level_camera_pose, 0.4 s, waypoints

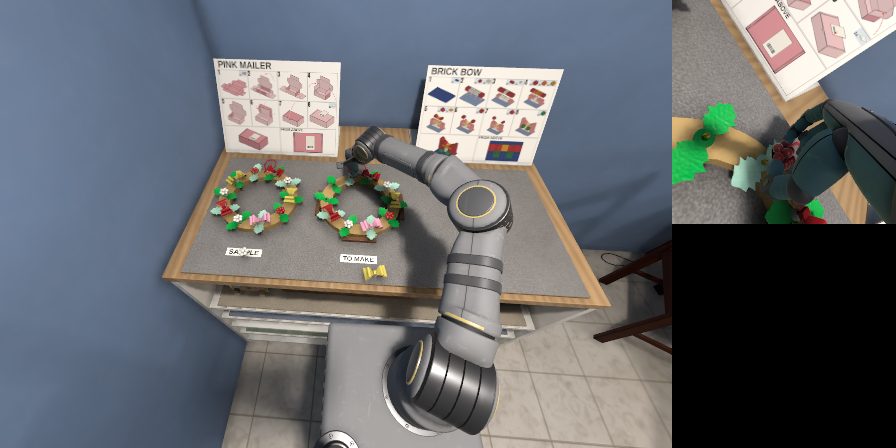R 49 598 634, -1 100 -1, -24 0 97, 12, tips 14 22 90, 15 56 92, 5 38 55. Base. Camera 1502, 0 81 58, 100 0 0
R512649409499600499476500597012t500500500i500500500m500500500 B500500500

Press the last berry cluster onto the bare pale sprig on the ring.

R512654409499600499476500597000t500502499i500497499
